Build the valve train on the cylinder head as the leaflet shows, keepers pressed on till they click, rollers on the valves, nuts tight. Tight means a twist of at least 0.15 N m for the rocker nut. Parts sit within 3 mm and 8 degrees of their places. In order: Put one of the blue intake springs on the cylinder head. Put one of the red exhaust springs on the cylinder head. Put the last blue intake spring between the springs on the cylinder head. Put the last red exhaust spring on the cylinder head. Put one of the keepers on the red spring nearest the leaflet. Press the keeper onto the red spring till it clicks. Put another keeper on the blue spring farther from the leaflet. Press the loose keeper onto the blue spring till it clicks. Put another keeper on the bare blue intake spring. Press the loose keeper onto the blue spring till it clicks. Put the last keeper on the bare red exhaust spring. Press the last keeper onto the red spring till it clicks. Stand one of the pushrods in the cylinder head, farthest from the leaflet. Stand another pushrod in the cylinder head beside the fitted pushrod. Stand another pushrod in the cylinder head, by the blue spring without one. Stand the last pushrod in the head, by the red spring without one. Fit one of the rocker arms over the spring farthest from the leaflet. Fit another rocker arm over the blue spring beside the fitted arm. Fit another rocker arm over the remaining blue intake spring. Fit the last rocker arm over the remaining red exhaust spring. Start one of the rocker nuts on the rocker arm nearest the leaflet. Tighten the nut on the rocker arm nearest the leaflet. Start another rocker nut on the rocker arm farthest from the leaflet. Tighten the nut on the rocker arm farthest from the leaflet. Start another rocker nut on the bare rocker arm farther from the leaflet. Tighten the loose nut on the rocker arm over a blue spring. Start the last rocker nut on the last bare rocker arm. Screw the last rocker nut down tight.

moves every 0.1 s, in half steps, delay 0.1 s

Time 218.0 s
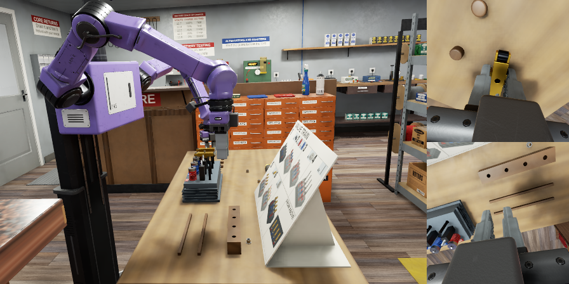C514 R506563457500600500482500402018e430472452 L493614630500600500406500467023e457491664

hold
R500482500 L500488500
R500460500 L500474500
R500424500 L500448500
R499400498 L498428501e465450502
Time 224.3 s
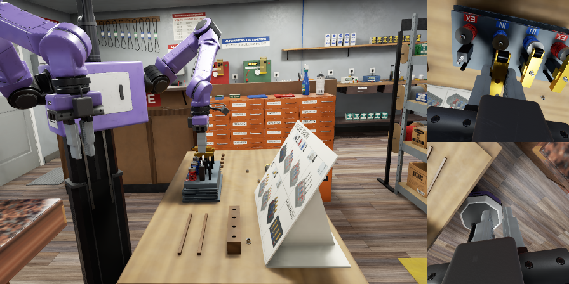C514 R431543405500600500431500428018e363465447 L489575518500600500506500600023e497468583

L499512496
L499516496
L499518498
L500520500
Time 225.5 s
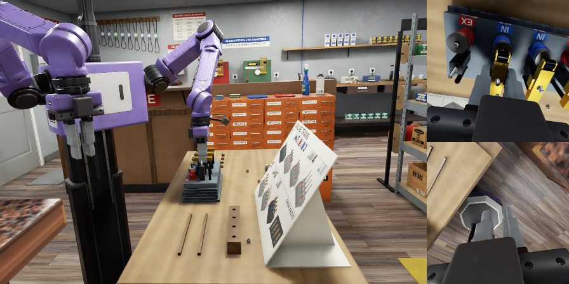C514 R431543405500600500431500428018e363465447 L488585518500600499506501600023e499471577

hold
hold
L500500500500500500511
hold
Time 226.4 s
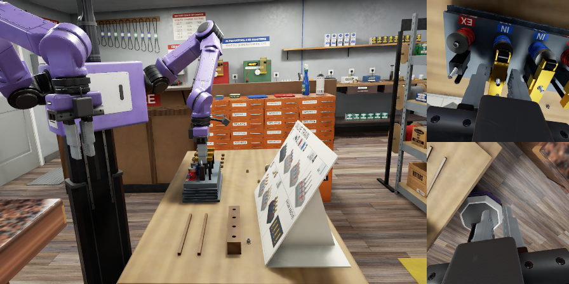C514 R431543405500600500431500428018e363465447 L489584518500600500506500600034e499471577

L517436510500492500500
L537420523500482500500e485480578
L567432542500470500500e487492591
L590458555500460500508e492506588
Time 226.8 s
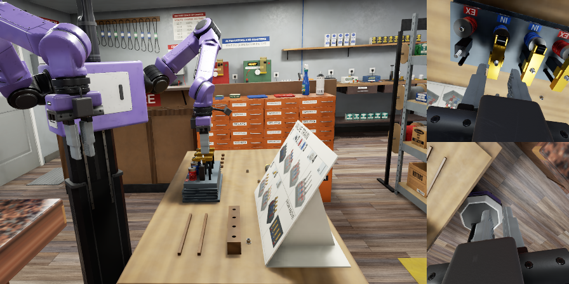C514 R431543405500600500431500428018e363465447 L494573520500600499498501600034e497468588

L609488564501454502500
L615504567501450502500
L615516567503450501500
L614522568502450499500e506522537
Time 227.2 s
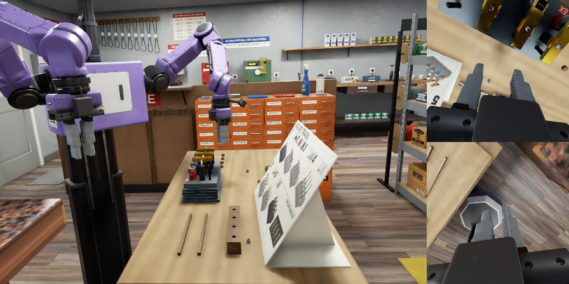C514 R432543405500600500431500428018e363465447 L512572531499600499471501596042e496471600

L614526568502450499500e507524529
L615530569502448499500e511528524
L618534570502448499500e515530514
L618538570502448499500e517534508
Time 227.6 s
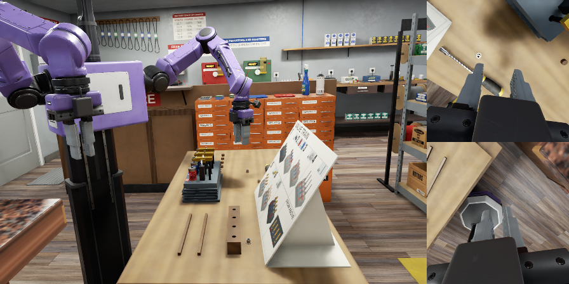C514 R431543405500600500431500428018e363465447 L530576542499600499445500584042e498475604

L617540568502450499500e521538503
L617542568501450497500e522540497
L615544569501450497500e526546492
L615548569501448497500e529552485
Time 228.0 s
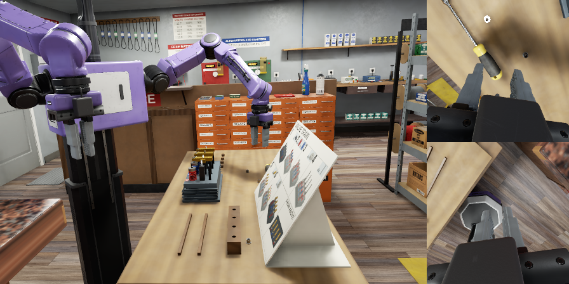C514 R431543405500600500431500428018e363465447 L549583553499600499424500565042e502482604

L617552568502448499500e530558477
L617554568502448499500e532564469
L614560568502450499500
L606562563501454497500
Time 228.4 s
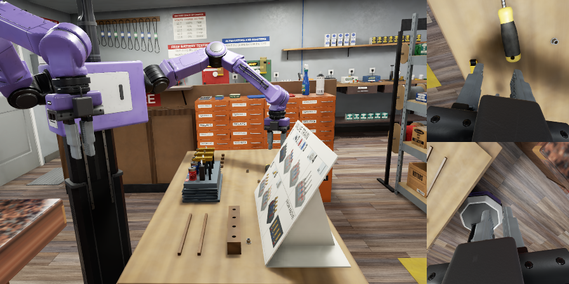C514 R431543405500600500431500428018e363465447 L568592564499600500408499540042e507492599

L585558551501464497500
L560548534501476497500
L532530519501486497500
hold
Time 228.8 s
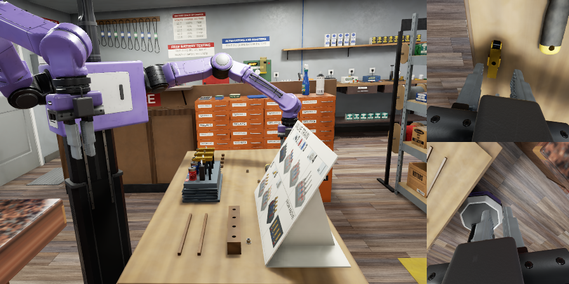C514 R432543405500600500431500428018e363465447 L579600570499600500403499525042e510502593

L504504502
hold
hold
hold
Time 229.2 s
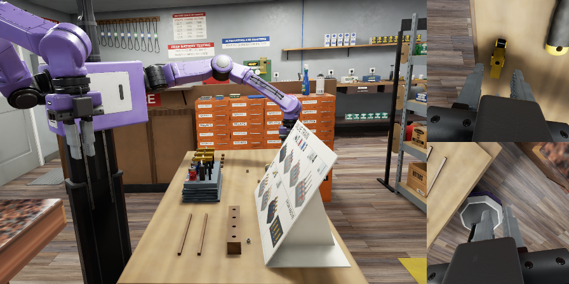C514 R431543405500600500431500428018e363465447 L580601571500600500403500523042e511504592

L501510502
L501520502
L500534500
L502542499
L502546499
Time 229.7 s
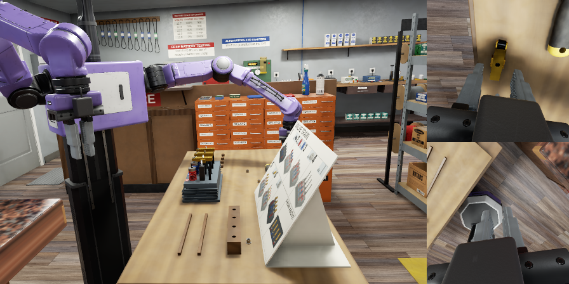C514 R431543405500600500431500428018e363465447 L580604571500600500403500523042e511507590

L500548500
L498542501
L498534501
L500520500
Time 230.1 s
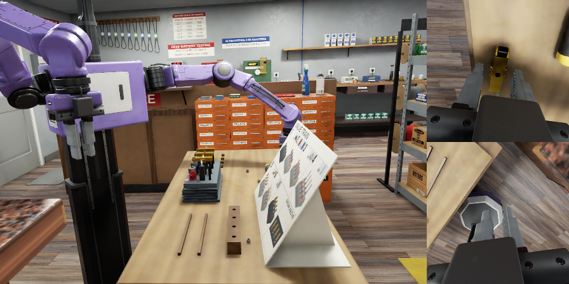C514 R432543405500600500431500428018e363465447 L580611571500600500403500523042e512511588

L500510500
hold
L500500500500500500460
L500500500500500500460
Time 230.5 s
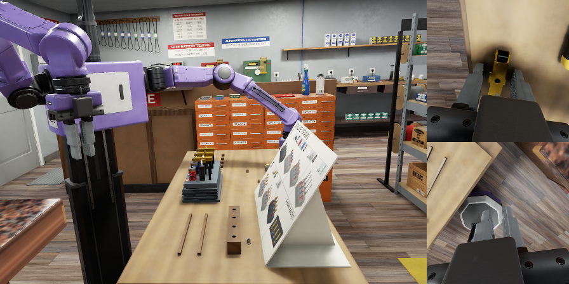C514 R431543405500600500431500428018e363465447 L581614571500600500403500523041e512513587

L500500500500500500472
hold
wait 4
L495484496500502500500
L485466488500506500500
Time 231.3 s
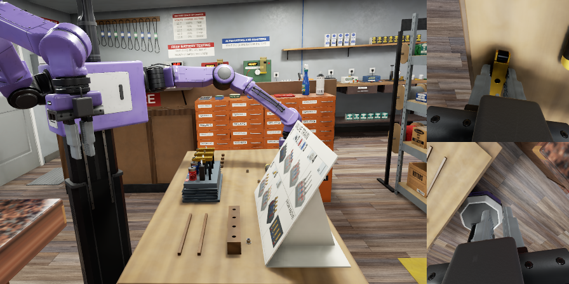C514 R431543405500600500431500428018e363465447 L580614571500600500403500523023e512513587

L461444471500518500500
L433432451500528500500
L410426435500538500500
L397428427500542500500e475410541
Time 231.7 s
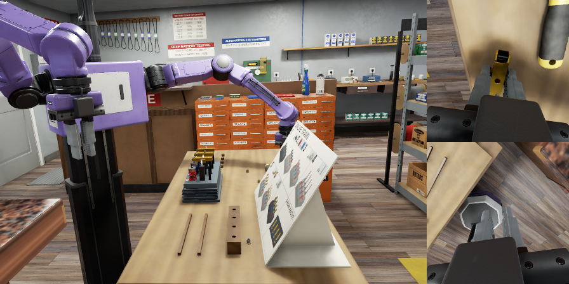C514 R432543405500600500431500428018e363465447 L572604564501600500407501536023e510499593

L393430425501546502500
L392434423501546502500
L391438422501548502500
L391440422501548502500
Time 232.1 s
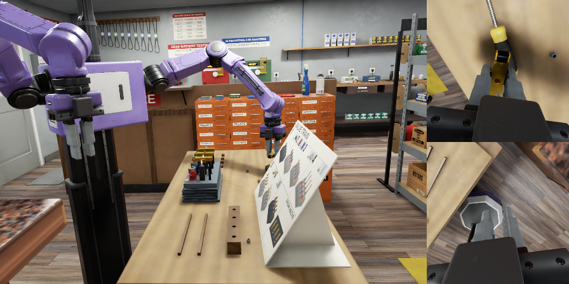C514 R432543405500600500431500428018e363465447 L555593552501600500419501559023e505486597

L390442420501548502500e477446494
L390442420501548502500e479452490
L389446418499548503500
L389448418501548502500
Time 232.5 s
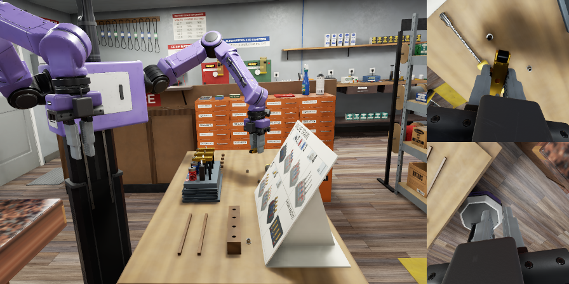C514 R431543405500600500431500428018e363465447 L536583538501600500438501578023e502477596

L387450420501548502500
L386452418501548502500e484464465
L385456416499548503500
L385460416499550503500
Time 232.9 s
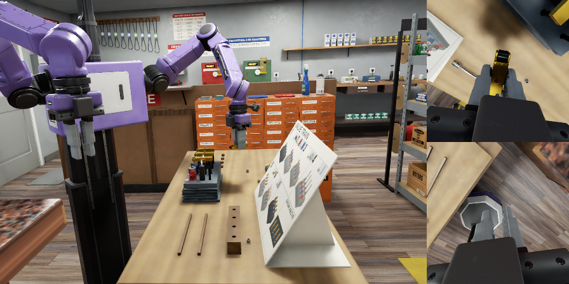C514 R431543405500600500431500428018e363465447 L518575525501600500461500592023e498470590

L385466416498550501500
L385472416500550500500
L385488416500550500500e488488426
L390504420499546503500
